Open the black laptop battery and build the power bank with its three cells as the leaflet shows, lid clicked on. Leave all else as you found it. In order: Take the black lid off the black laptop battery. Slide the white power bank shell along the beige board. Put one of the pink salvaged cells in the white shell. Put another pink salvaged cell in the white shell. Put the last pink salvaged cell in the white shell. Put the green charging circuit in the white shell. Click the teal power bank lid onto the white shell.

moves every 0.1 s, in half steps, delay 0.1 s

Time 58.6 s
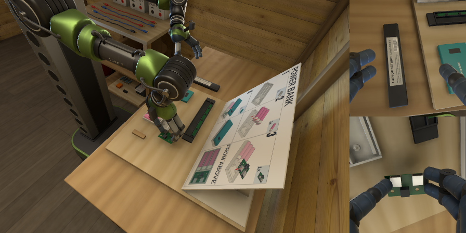C550 R507623334522597489573476436039t500472645i512528647m488528647e430549364 L529613424554571454435500424081t500549645i512452646m488452647e428554481

R501496544523588502500
R502494542523588505500
R502494542522588506500
R502494542520590510500
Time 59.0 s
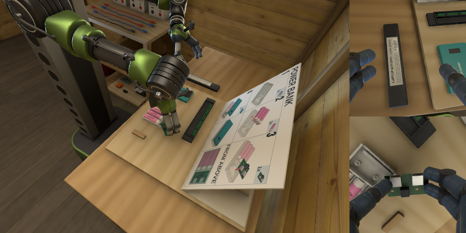C550 R507623342515598492525488404039t500472645i512528647m488528647e425551366 L529613424554571454435500424081t500549645i512452646m488452647e428554481

R503494541519588512500
R505494539516584512500
R502498537513576512500
R501508528509560511500
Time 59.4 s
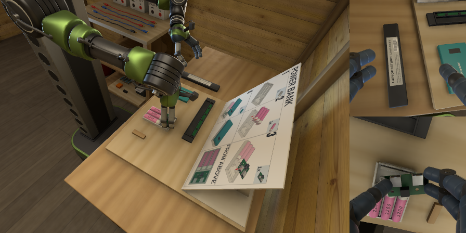C550 R508622348505600497475498403039t500472645i512528647m488528647e422552368 L529613424554571454435500424081t500549645i512452646m488452647e428554481

R499518518506542508500
R498518511504524504500
hold
hold
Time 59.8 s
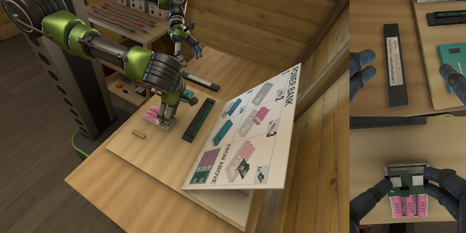C550 R508624352500600500453500412039t500472645i512528647m488528647e421553369 L529613424554571454435500424081t500549645i512452646m488452647e428554481

hold
hold
R499512499499498501500
R499524499
